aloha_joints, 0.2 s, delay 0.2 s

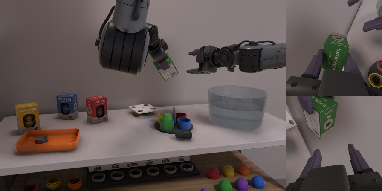R joints -4 18 -52 102 35 -14 -66, 475 -20 233, 93 28 -22, 28 -19 94, 64. L joints -9 14 -10 112 -33 -36 -32, 490 101 239, 68 -49 -54, -71 -27 -65, 50. Torso joints 699. Base. Camera -522 402 371, 95 -21 -25, -21 -98 0
[-0.161, 0.245, -0.168, 1.955, -0.583, -0.630, -0.550, 0.54, -0.074, 0.306, -0.905, 1.786, 0.604, -0.243, -1.150, 0.68, 0.699, 0.000, 0.000, 0.000]

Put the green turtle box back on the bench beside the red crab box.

[-0.203, 0.162, -0.013, 1.982, -0.721, -0.761, -0.117, 0.51, -0.074, 0.306, -0.904, 1.787, 0.603, -0.245, -1.149, 0.68, 0.698, 0.000, 0.000, 0.000]
